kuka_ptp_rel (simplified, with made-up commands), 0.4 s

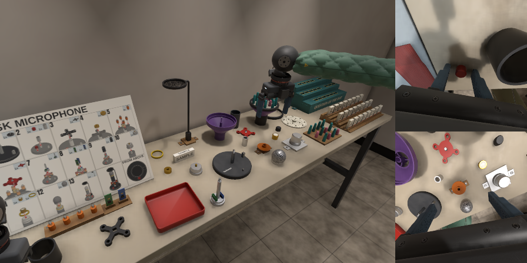R joints 113 50 -104 102 -75 90 -130, 777 -276 173, 1 0 -100, 0 -100 0, 110. L joints 118 98 -116 128 93 -104 27, 448 565 15, -21 2 -98, -8 -100 0, 45. Torso joints 461. Camera 104 273 587, 80 -28 -54, -31 -95 4

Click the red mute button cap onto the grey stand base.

L: PTP_REL {A1 0.00, A2 0.27, A3 0.05, A4 0.11, A5 -0.09, A6 0.35, A7 -0.18}
L: GRIP(4.9)
